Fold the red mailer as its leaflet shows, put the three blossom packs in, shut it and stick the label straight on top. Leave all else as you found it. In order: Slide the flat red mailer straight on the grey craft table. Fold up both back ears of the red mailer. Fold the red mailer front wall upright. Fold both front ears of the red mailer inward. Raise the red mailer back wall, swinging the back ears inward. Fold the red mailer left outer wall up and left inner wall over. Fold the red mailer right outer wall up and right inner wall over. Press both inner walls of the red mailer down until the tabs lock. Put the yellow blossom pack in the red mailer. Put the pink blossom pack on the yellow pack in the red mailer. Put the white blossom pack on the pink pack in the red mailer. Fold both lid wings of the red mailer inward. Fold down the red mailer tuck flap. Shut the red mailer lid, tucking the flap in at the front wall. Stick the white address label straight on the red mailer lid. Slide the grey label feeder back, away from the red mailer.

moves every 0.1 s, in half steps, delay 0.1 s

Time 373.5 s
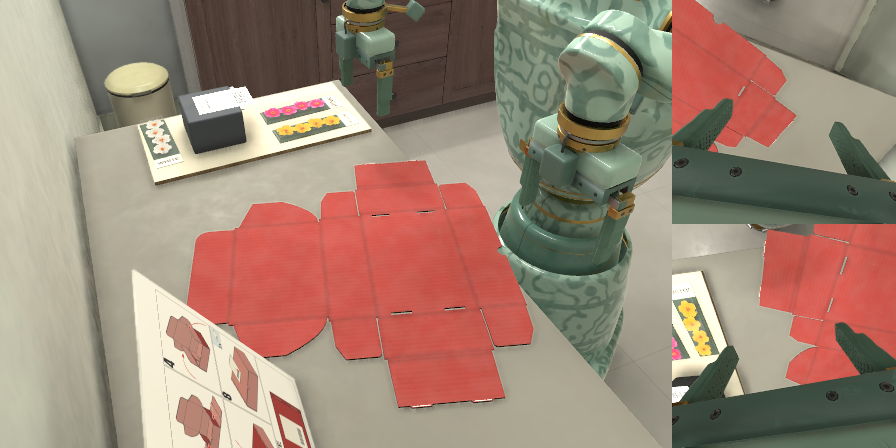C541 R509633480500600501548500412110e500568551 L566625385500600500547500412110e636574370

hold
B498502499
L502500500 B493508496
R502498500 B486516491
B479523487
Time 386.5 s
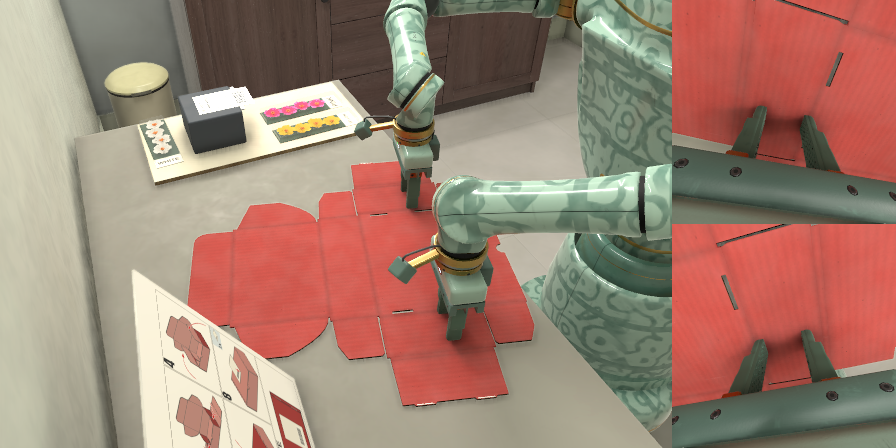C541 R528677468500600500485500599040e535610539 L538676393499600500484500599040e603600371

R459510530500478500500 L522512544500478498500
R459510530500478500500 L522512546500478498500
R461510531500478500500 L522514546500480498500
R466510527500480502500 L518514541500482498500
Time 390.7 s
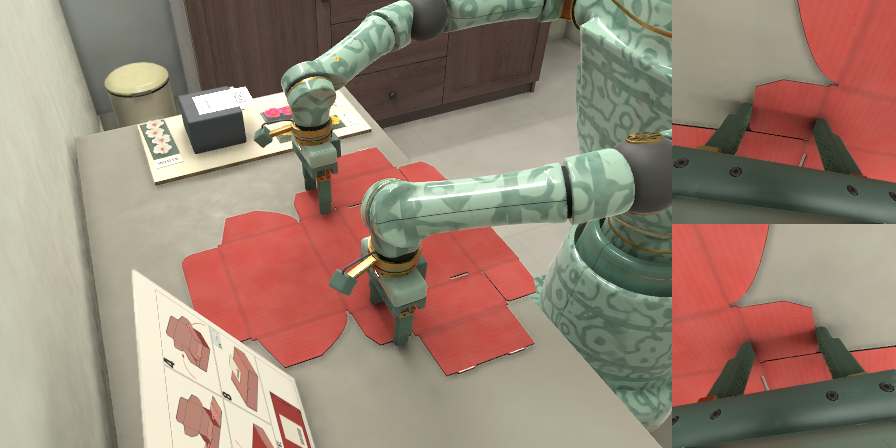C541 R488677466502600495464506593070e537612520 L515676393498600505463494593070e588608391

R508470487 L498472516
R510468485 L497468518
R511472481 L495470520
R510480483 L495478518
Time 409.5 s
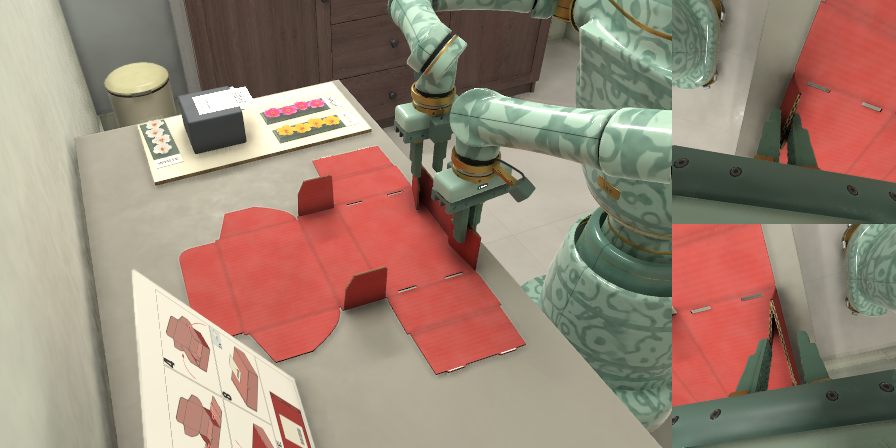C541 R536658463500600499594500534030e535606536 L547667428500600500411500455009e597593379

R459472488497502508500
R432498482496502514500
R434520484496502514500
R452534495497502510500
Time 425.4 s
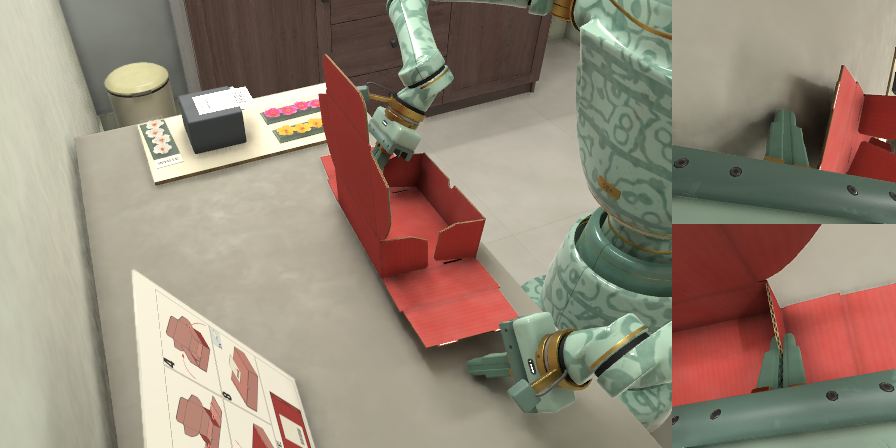C541 R509670468451583473470513595002e536607554 L542675373443569544478435573000e642616349

L487464533508500501500
L491440523514500504510
R502498498502500502500 L491430523519500507500
R502500498508500503500 L486432526521500507526
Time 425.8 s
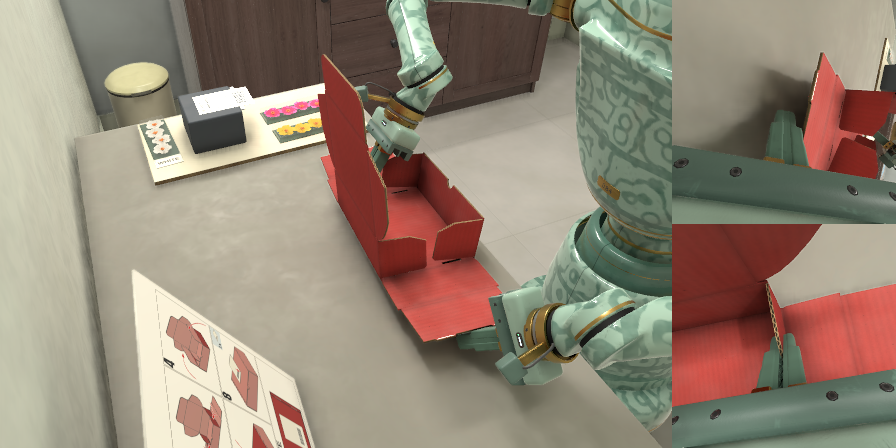C541 R508670468452583473470513595002e536607554 L539668380442566548479431569000e641614350

R501502496514500504500 L483442532519502507500
R500502498515500506500 L480454540517502507516
R502502498515500506500 L479470547516500504500
R502502498512500504500 L478482555512500504513
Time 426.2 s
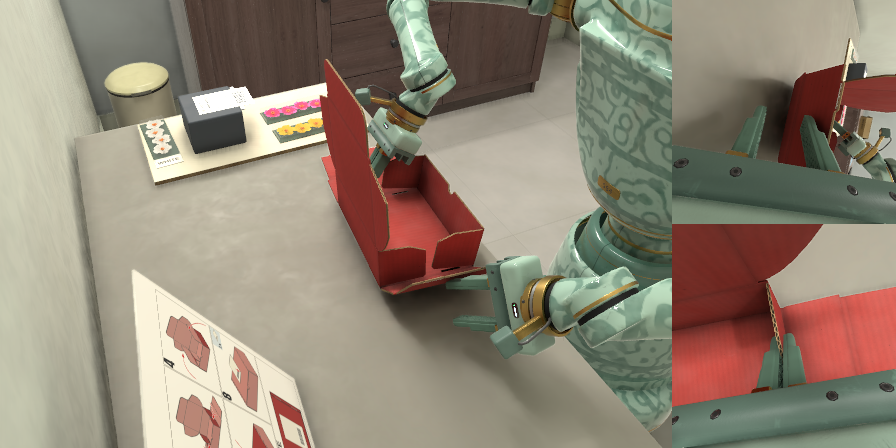C541 R509670467449584480470505595002e536605548 L535655388439555557483420558042e639614350

L477490559
R502502500504500501500 L479496560502500500507
L480500558
L482502558498500500500e466484511
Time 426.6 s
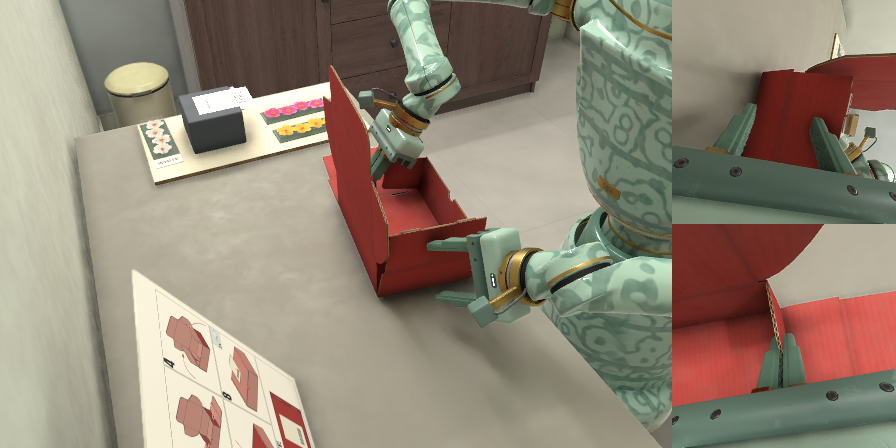C541 R509670467448584484470500595002e535604546 L531653398438552559483418555062e635614351

L483502560494500499500
L486504555486500496505
L488508541481500493500
L492514529473500492500
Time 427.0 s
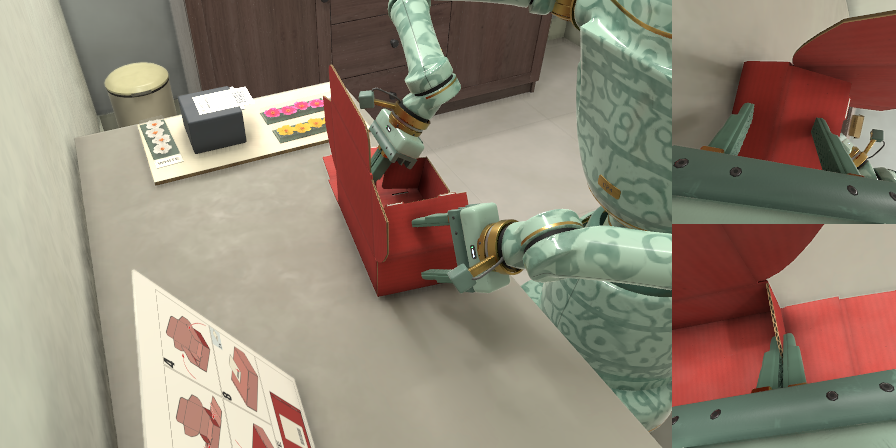C541 R509670467448584484471500596002e536604546 L527654410439555557482421558067e627609354

L495522520465500489500
L498528512457500488500
L499532504455498487500
L502532500457498488493
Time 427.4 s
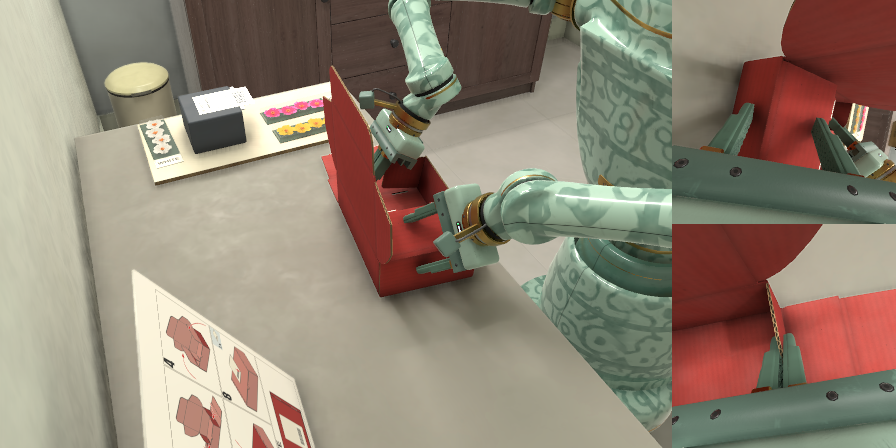C541 R509670467448584484470499596002e535604546 L526659415445573539477441578067e615594362

L502530498459498490500
L503532496459498490489
L503530496461500488500
L503530496463500489490e459486545
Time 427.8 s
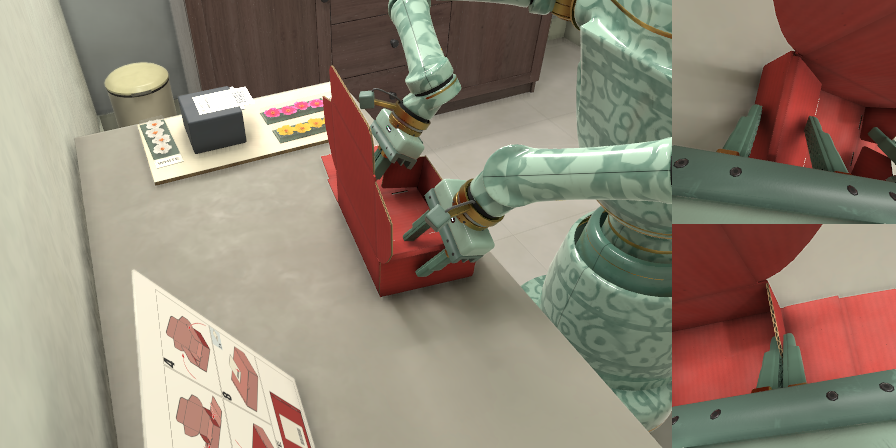C541 R509670467448584485471499596002e535604546 L526664415449584518473464589049e608587369

L501526494465500489500e462496541
L501526496469500489497e464500539
L503526496471498490500e466504538
L503524494471498490493
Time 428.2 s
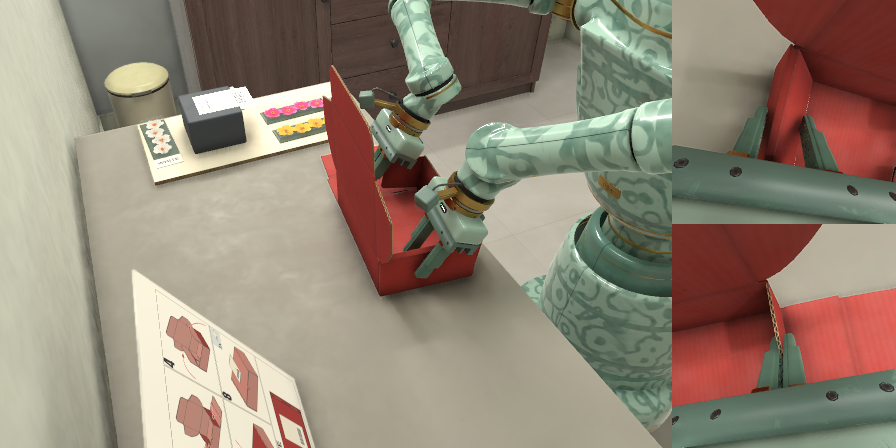C541 R509670467447584485471499596002e535604546 L526668415455589494472492596038e599583380

L503522490475500490500
L503520490481500491490e483510518
L506518485487498492500e489518505
R503502496 L504518484493498495490
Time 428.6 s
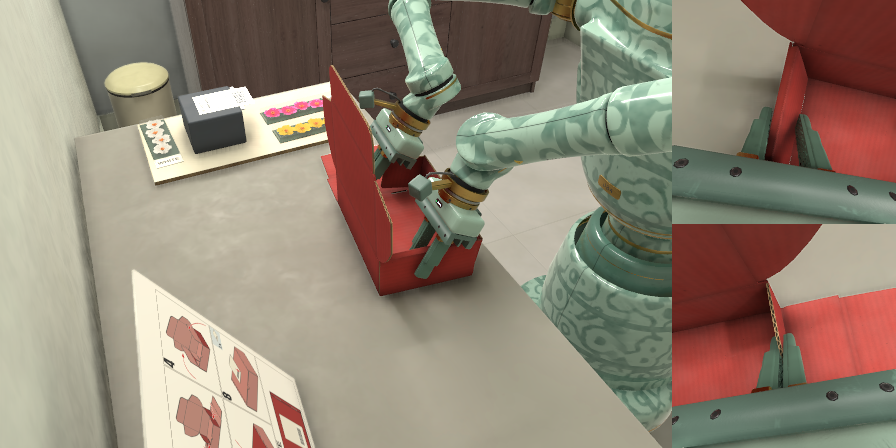C541 R509670468447584485472499596002e535604546 L527669413459589482472507596027e597584383

L504518484500498498490
L503518490504496499490
L503518492508496501490
L501516494506496501492
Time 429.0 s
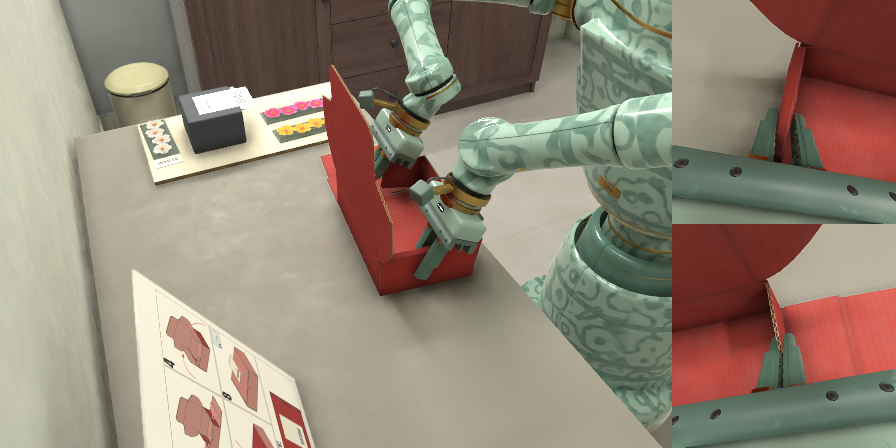C541 R509670468447584485471499596002e535604546 L527669412458590487473501596014e600586378

L501516494500496498493
L501514496496496497494
hold
hold
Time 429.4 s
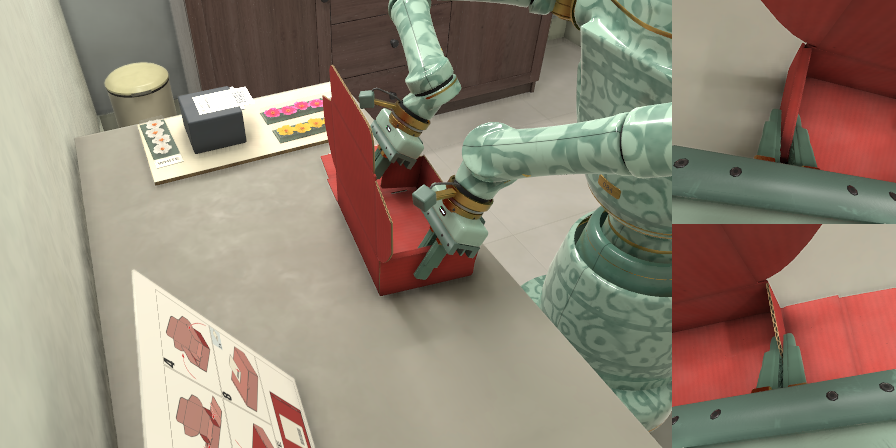C541 R508670468447584485471499596002e535604546 L527670412457590488472499596008e600586378

R503502496500496498528 L500512498
R503496496
R502466498 L500510498
R504434503498500500495
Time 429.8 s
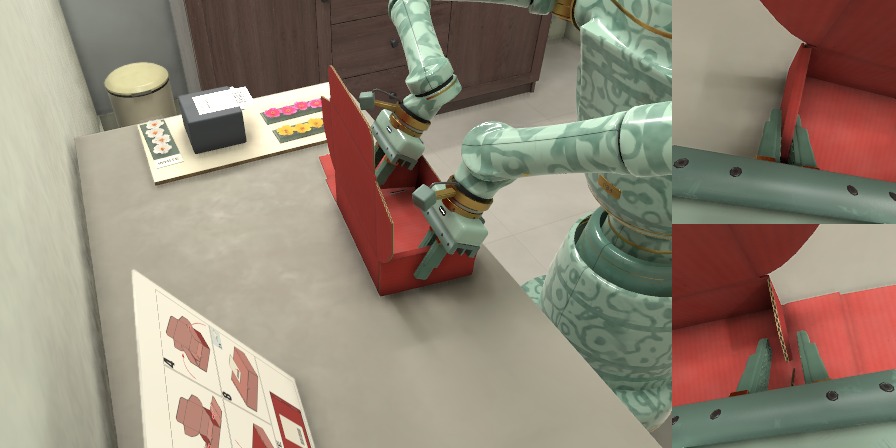C541 R509670467448584484470499595030e535604546 L527670411457590488472500596008e600586378

R507418505496500497500 L503510496502500498500
R513420510493500493483 L503510490504500499500
R523436534471500476500 L507510479506498499500
R532456559449500460494 L511508467508498499500
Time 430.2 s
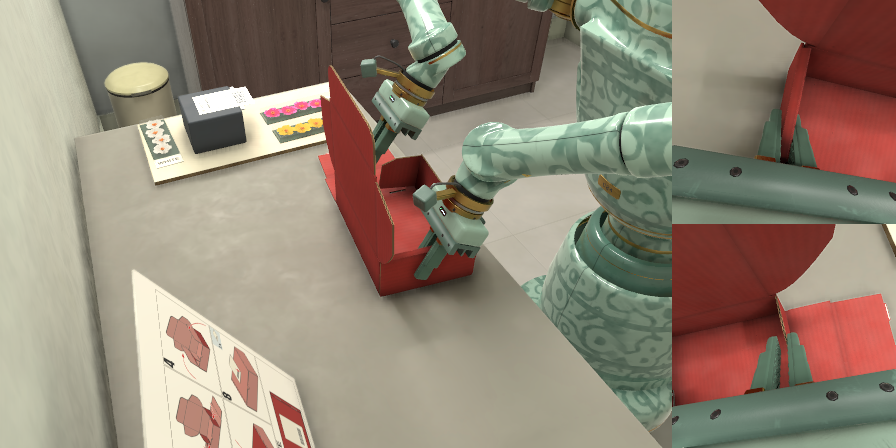C541 R510655468450585482470503595006e537596550 L527670411457590489472499596008e600586377

R513484579443500463500e555558664 L514508462510500499500
R488508583447500474500 L515508454510500499500
R465536586454500481500 L515506452510498499500
R453558588461500488500 L514506456510498499500
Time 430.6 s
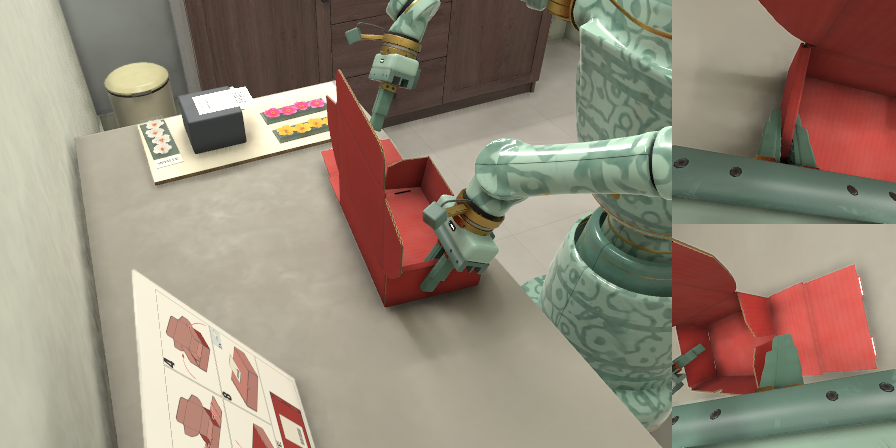C541 R513650483470581450476544586000e547606581 L529669404455589495472492596008e607588370

R457568571473500494500 L511506465508498499500
R471568546482500497500 L508506473506498499500
R487570520 L507506483
R497568504
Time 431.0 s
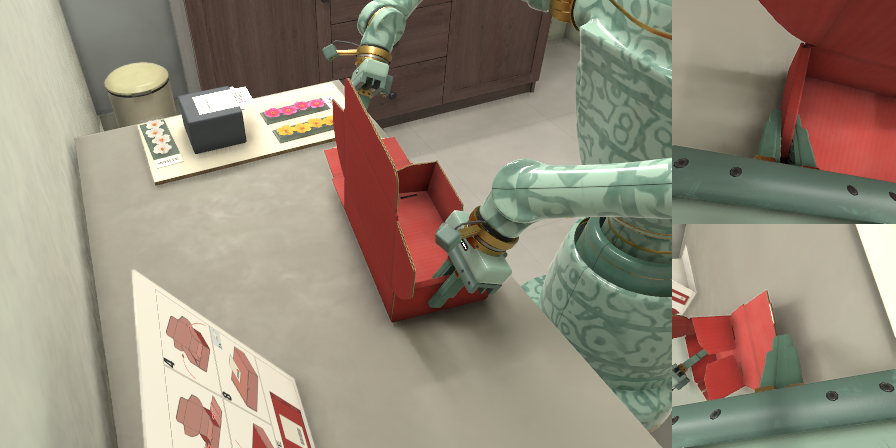C541 R505663498475570433479563574000e559615595 L531669397454589499472486595008e613591364

R503552490
R505532482 L503506496
R509518467
R514506456e479502477
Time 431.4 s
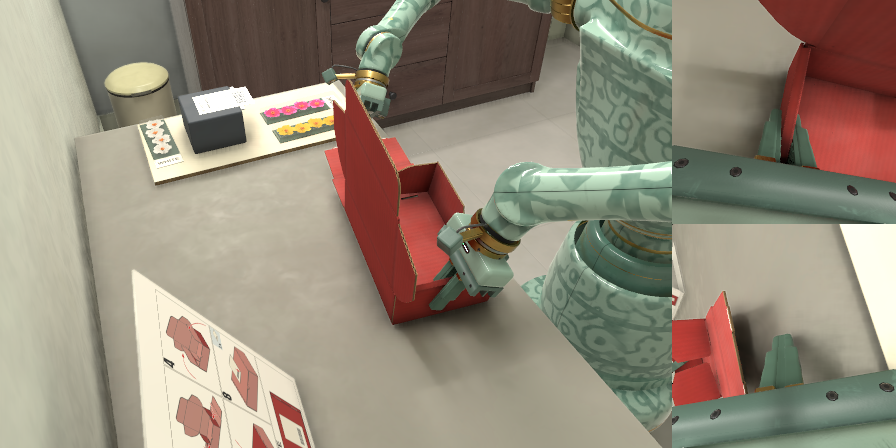C541 R505675497475569433479564574000e558619593 L531669396454589500472486595008e614591364

R512488459496500497500e482496481
R509470469492500497510
R506448475488500496507
R504430474482500495510 L502506498499498496500
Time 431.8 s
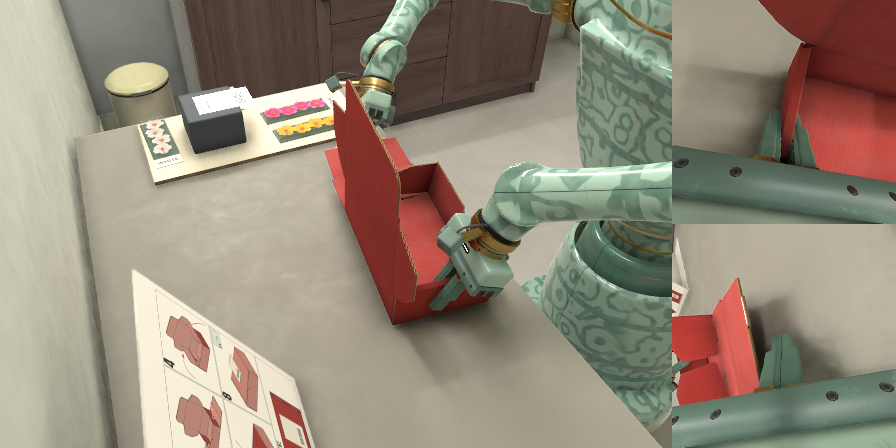C541 R507673489476568431480566572010e554619589 L531669396454589500472486595008e614591364

R502428470479500495500 L502508498493498495500
R501438464479500495524 L502508500489500494500
R503454454480500495500 L502508500485500492500
R508470447484500496515 L502510502485500492500
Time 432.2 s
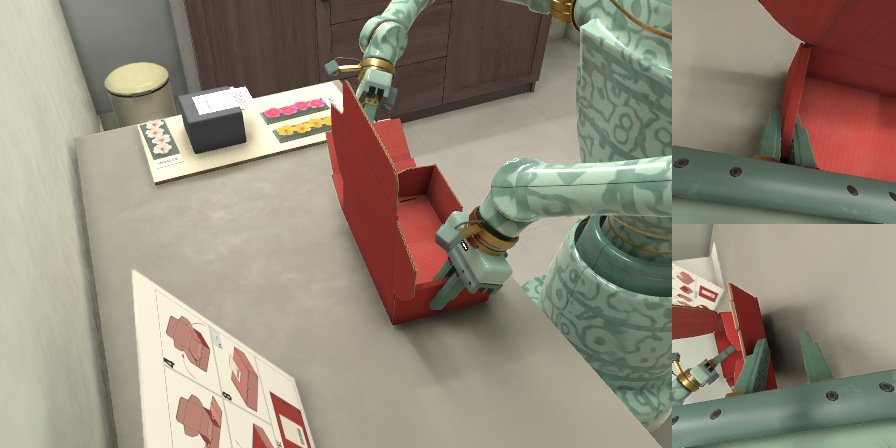C541 R507659483478559422483576562037e554618589 L531669397455589496471490595008e612590365

R510482443490500497500 L502510500489500494500
R511490439494500497508 L502510500493500495500
R513496437496500499500e472502458 L502510498
R513500437498500500504e472500456
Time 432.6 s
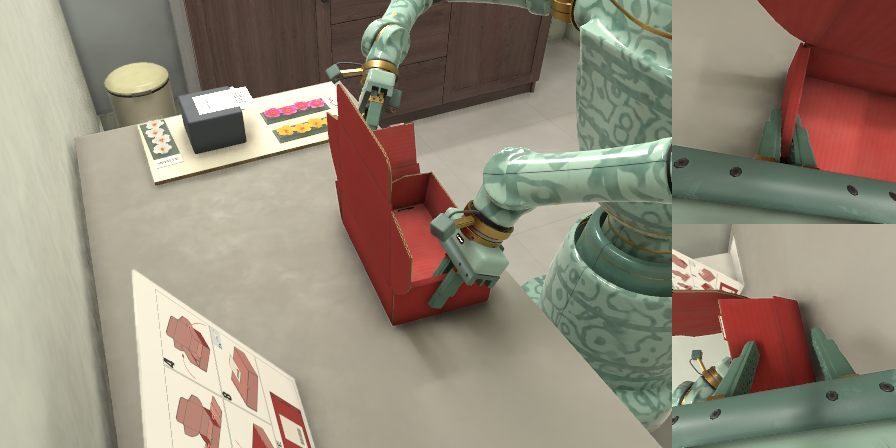C541 R509654470479553418485581556060e549619582 L531670397457589488470499595008e608587369

R515502438502500500500
R515504439508500503500
R513506449514500504500
R510508461520500505504
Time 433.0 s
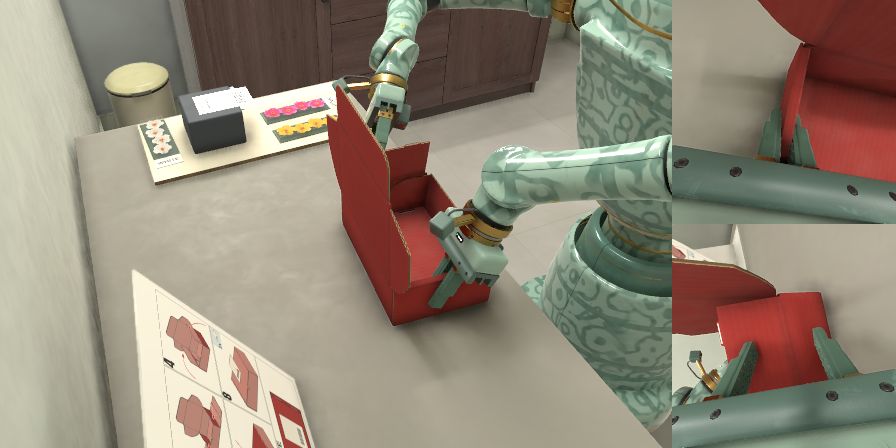C541 R513655456479555419484580558064e542619569 L531670397457589487471499596008e609587369

R508516473529500508500
R507524481537500511500
R506532489543500512500
R503534494545502513493
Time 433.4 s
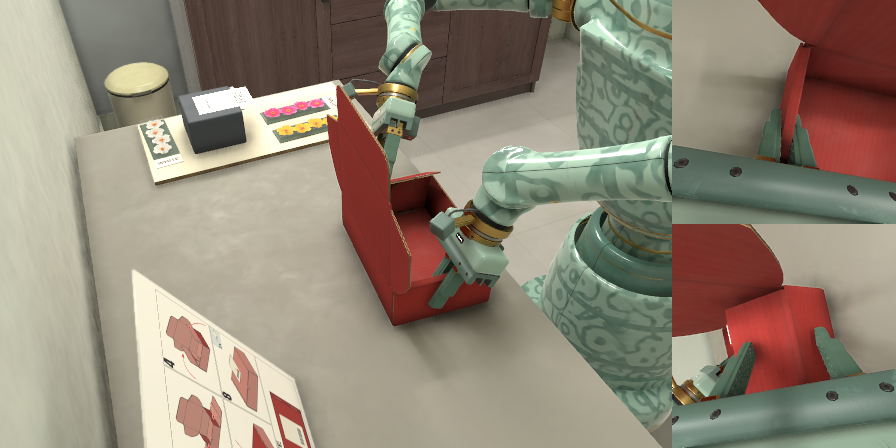C541 R514658451476567430480567572068e538616561 L531670397457589487471500596008e608587369

R502534500543502512500e487454435
R500534502541502512489
R500534502541500512500
R500532502539500512487 L502510500503500496500
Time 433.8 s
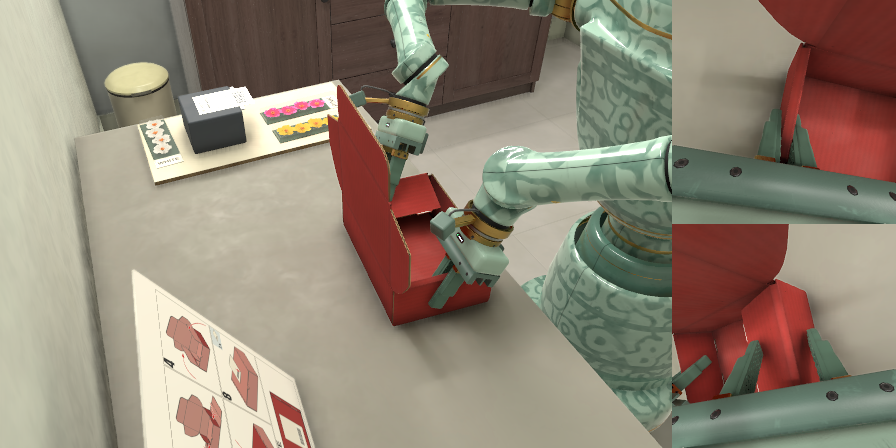C541 R515664450468582454476540588051e535607547 L531670397457589487471500596008e608587369

R499526504537500509500
R499524504535500509500
R499518506531500509500
R499514504529500508495 L502510498
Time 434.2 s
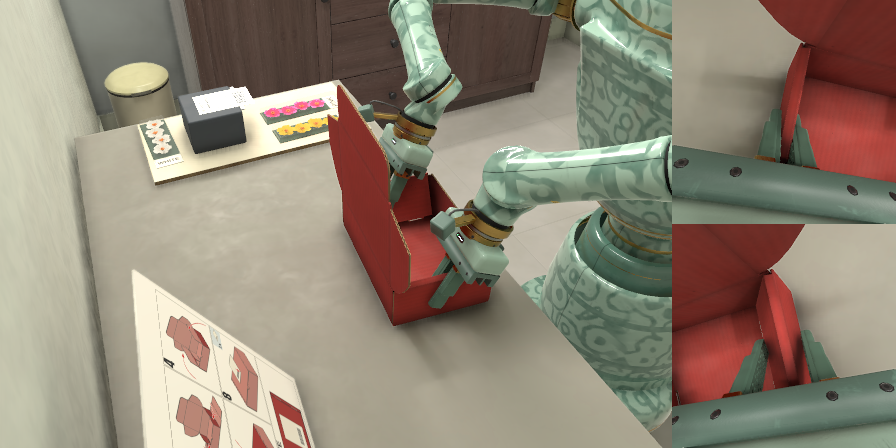C541 R515670451461589477473513595039e535601534 L531670397457589487471500596008e608587369

R499510506527502506500
R497504508523502505490
R496502512516500504500
R496502514510500503490
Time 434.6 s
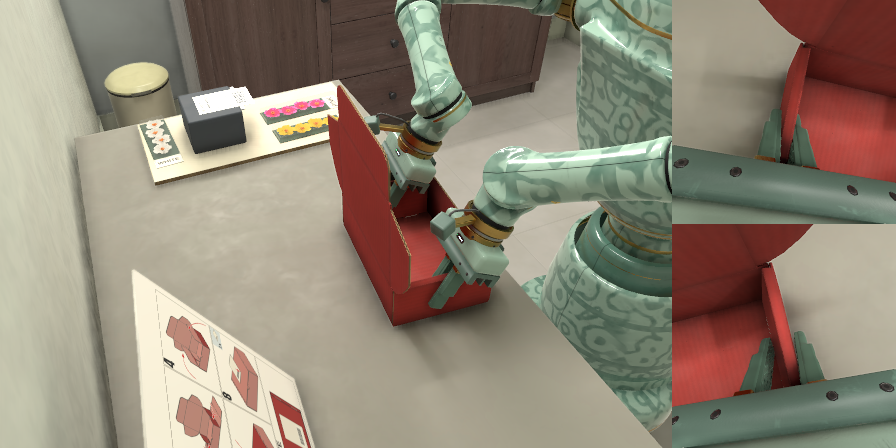C541 R514671452456590495474493596024e537598524 L531670397457589487471500596008e608587369

R496500512500500500490
R497500506492500497493
R499502504486500496493
R497508504488504496495
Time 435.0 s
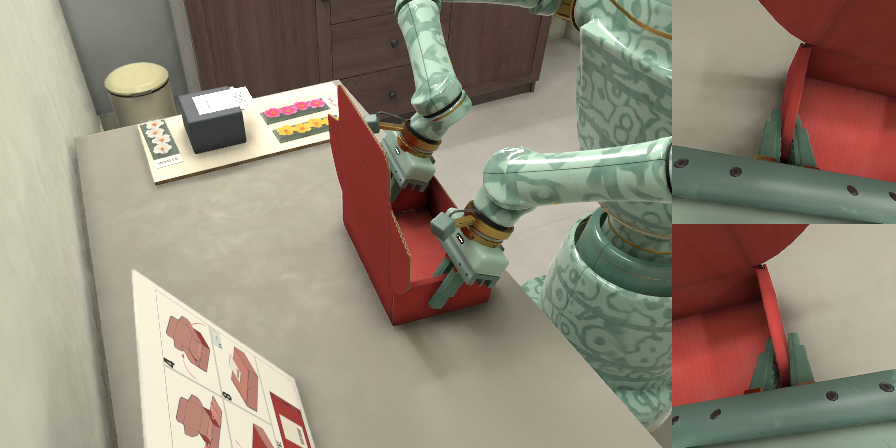C541 R514671454457590493472494596010e537597526 L531670397456589488471499596008e609587369

hold
R497502504500504500500
hold
hold
R494502511500502500500 L505510505503496496509
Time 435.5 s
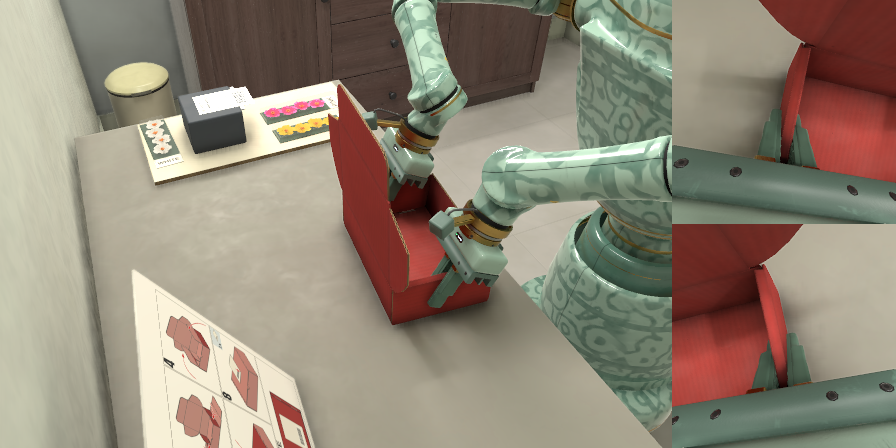C541 R514672454458590488472500596008e536599530 L531670397457589487472500596008e608587369

R491502519500500500500 L506510517503494496500
R487502533500498500500 L508510531503492496500
R484502540500496500500 L510510540503490496500
R484502542500494500500 L512510544502490498500
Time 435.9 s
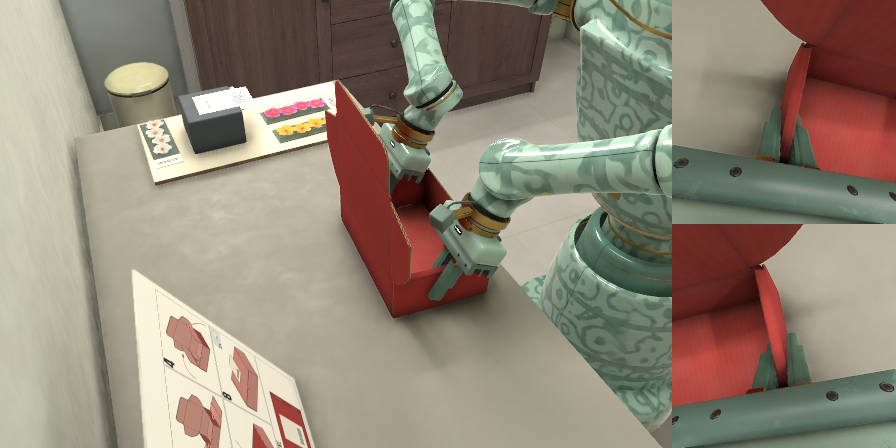C541 R513672458458590487469500595008e536599533 L532670402457589486468500595009e606587371

R484502540500496500500 L510510540502492498500
R488504529500498500500 L506510529502494498500
R491506517500500500500 L504514517
R493518507500500500500 L501526506
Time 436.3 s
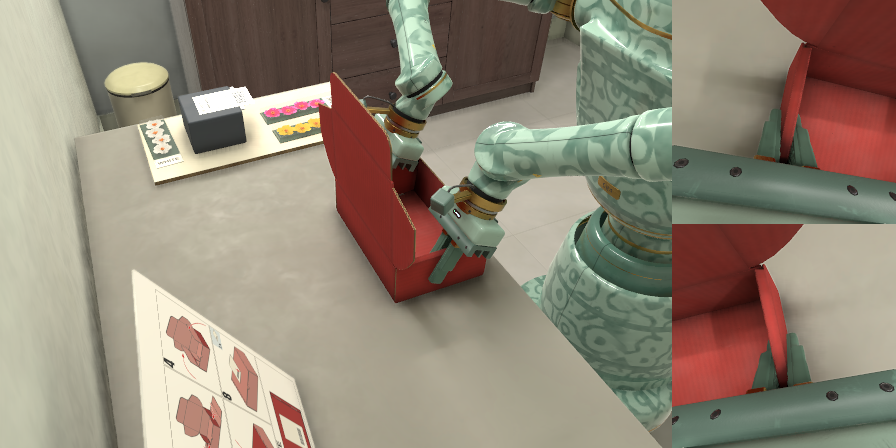C541 R510672464459590484463500593008e536599542 L532670410458589484462500593009e602586375

R492530501 L496540501
R490542499498500500500 L494550501
R490550497 L492548501503500496509
L492542501503500496500
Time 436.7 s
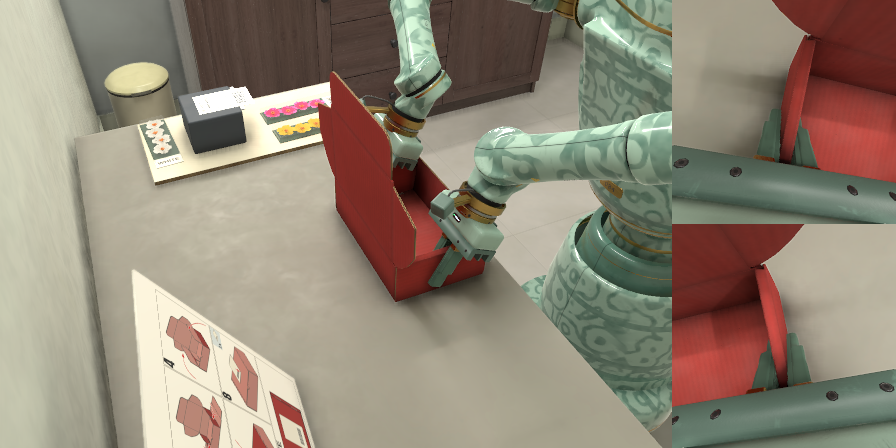C541 R510672465459590484463500593008e536600542 L533672410458589483463500593009e600588376

R490552499
L488534500
hold
hold
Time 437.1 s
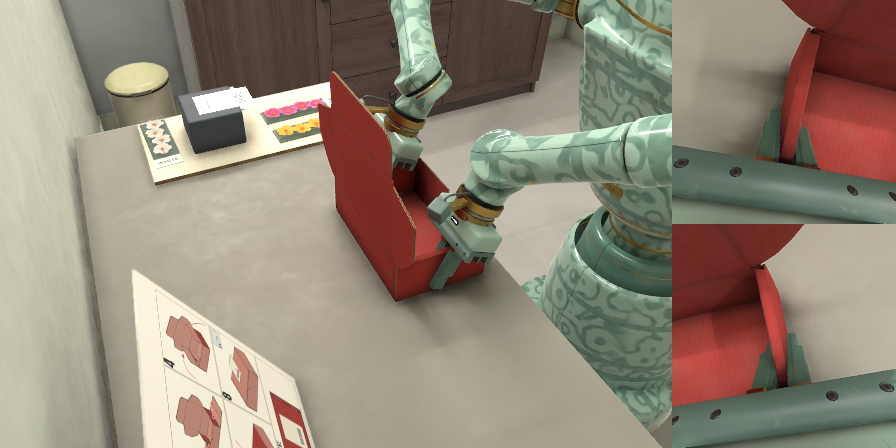C541 R510672465459590484463499593008e536600542 L533674410461591485463500593009e600589377

hold
hold
R490544497500500500511 L486522498499500506510
R490532499500500498516e499506496 L486510498499500504515
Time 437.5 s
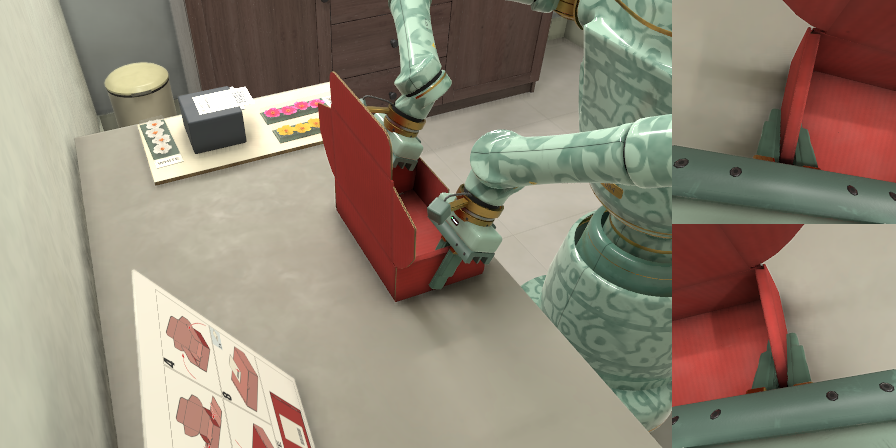C541 R510672465459590484463499593008e536600542 L533674410461591485463500593012e600590376

R490502497499500496500 L490484499498498502500
R498454502501502496500 L498454498498498500500
R511416506503500490500 L510418503503500492500
R523402507506500485500 L521402505506500487500
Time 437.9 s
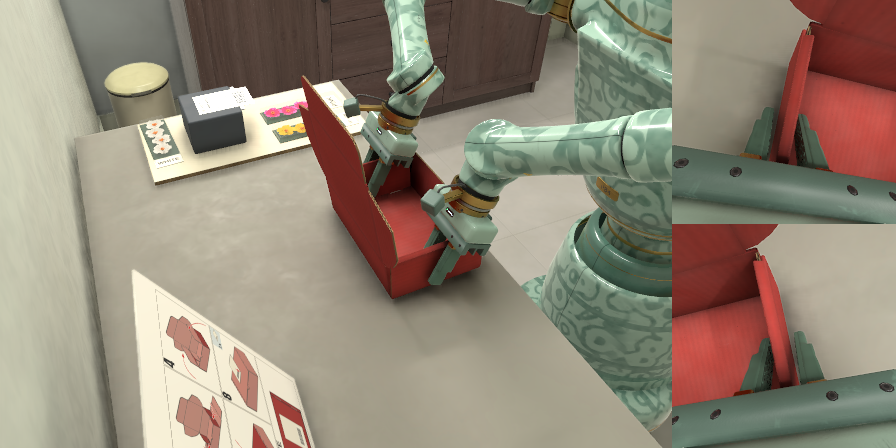C541 R510668465464592486463499593024e536598542 L532668411464592486463499593025e601587376

R523426505504500486500 L521424509504500486500
R522460503503500492484 L519460511501498490484
R518486503503500494500 L512488512503500494500
R514500498503500494482 L509502509503500494490
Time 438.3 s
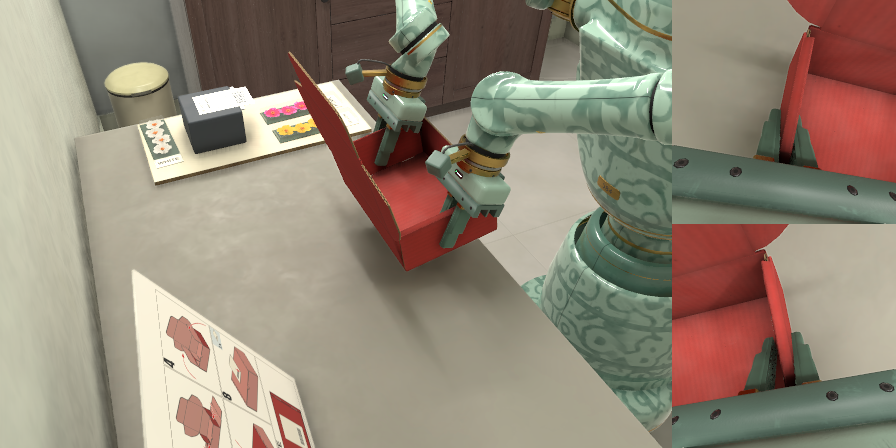C541 R514655467472595489463500593009e538588544 L537654412472595489462500593009e606578376

R513514492501500494500 L504514513e488500512
R507526491 L500526514
R505532491 L496530514500500500500
R506532489 L496532512
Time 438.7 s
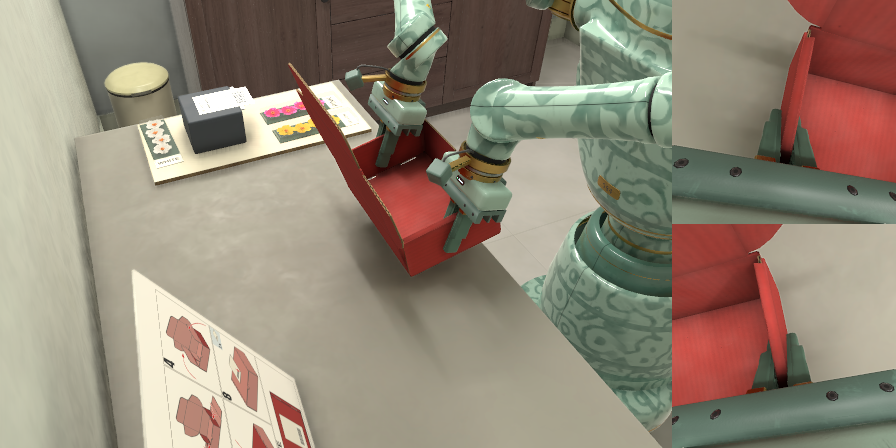C541 R515658467474596490463499593008e538590543 L537658413475596490462500593008e605579376

R508526489 L496526512
R508518489 L498520512
R508510489 L498510512
hold
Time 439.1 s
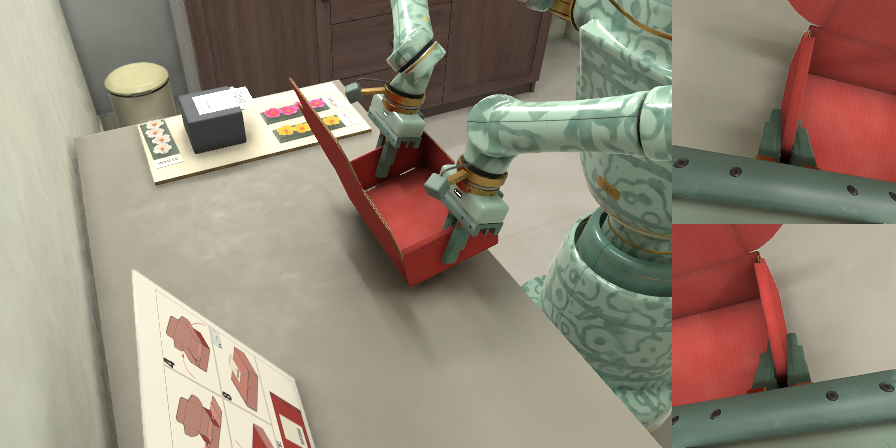C541 R515664467474596490463499593008e537593543 L537663412475596490462500593008e603582376

hold
hold
R499508490495500509500 L491510505496500512500
R492518489491500521500 L486520500493500521500
R487526490488500525500 L484526496490500527500
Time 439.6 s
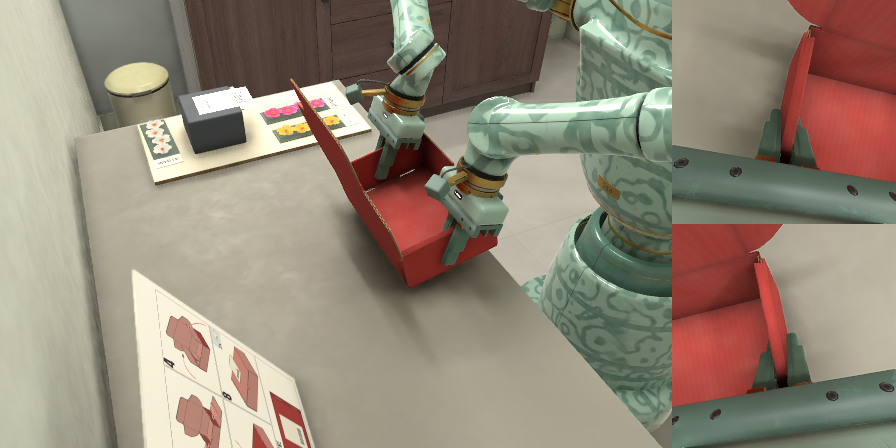C541 R515665467472595489463499593008e537594543 L537664412472595489462500593008e603582376

R485530494488500525500 L485528494490500527500
R488528496491500519500 L488528496493500519500
R494524497 L494524499497500510510
R498514498497500504500 L500514498499500504503
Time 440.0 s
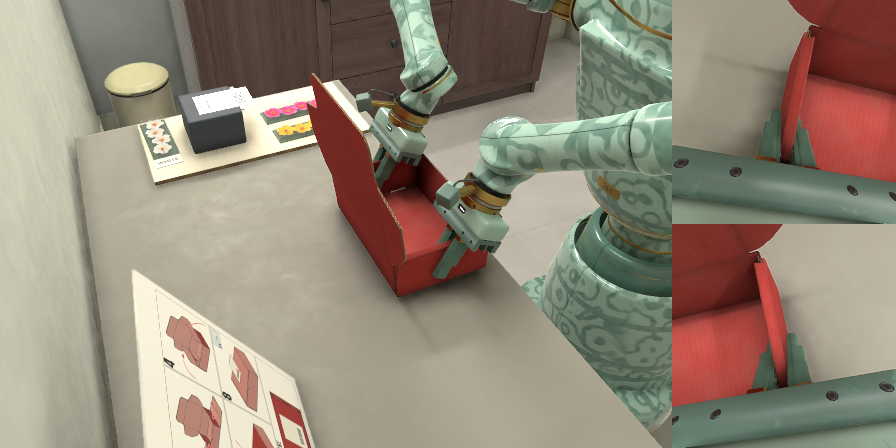C541 R512670466456588483463500593008e536598544 L534670411457588483462500593008e602585376

L500504498500500502504
L497500493498500500500
L491498491494500497500
L486496488489500494500
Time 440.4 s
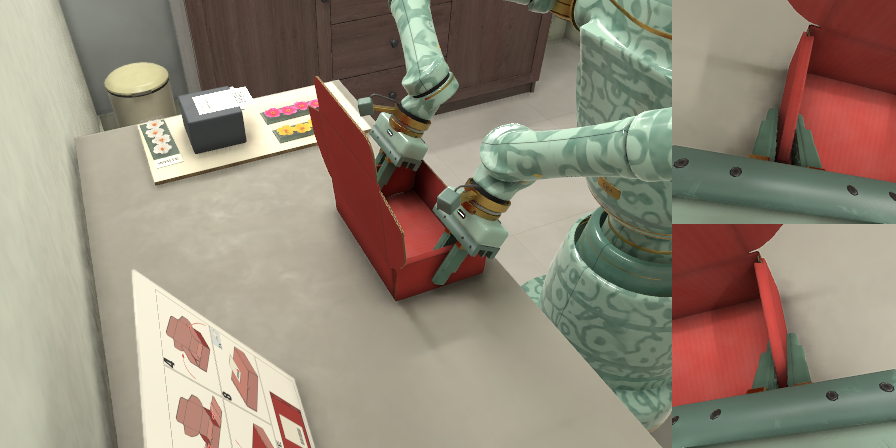C541 R511672465455588483463499593008e536599544 L533671411456588482463500593015e601586376

R500504502500498500510 L484498488489500492500
R500502502500498500503 L489506492493500495500
R500500502500498500497 L497518495
R493498503504500501500 L502526498
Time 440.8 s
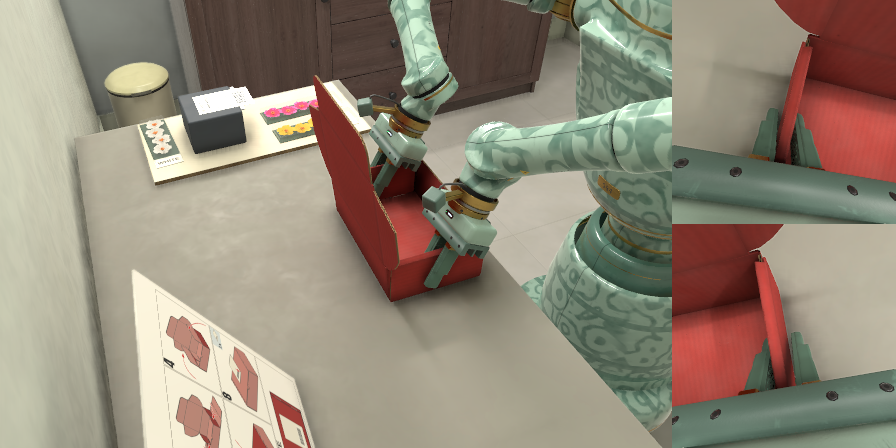C541 R511672465455588482463500593012e536599543 L530671409459588476463508593015e598586380

R488498500508500501500 L502532498
R480496497510500503500 L502538498
R476498497512500504500 L500540498
R482508497 L499538496
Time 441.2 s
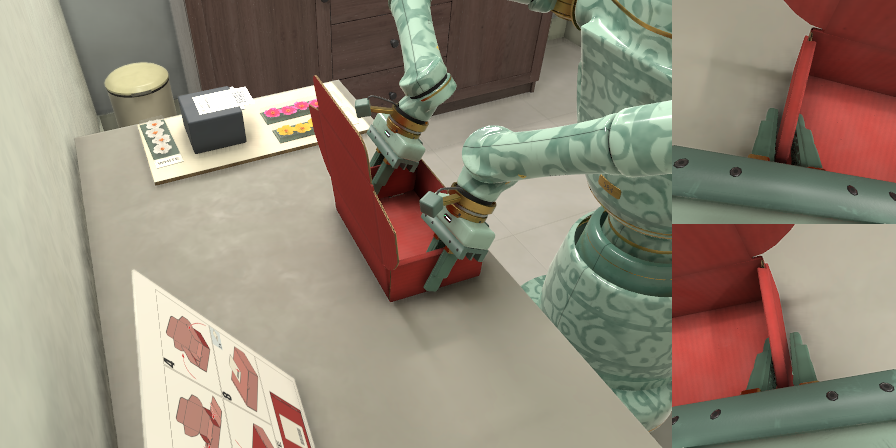C541 R510672465455588486463495593015e536598541 L531673409461589477463507592015e598587380

R488518500504500501500e500500486 L499536496
R494526501e499506492
R494532501
R493538503
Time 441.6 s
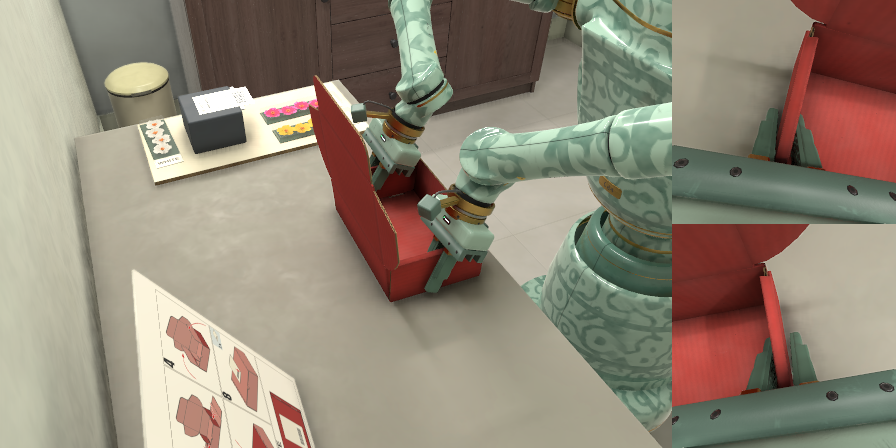C541 R508673465454588489463492592015e536597538 L531674409463591479463507593015e598588380

R492540503
hold
hold
hold
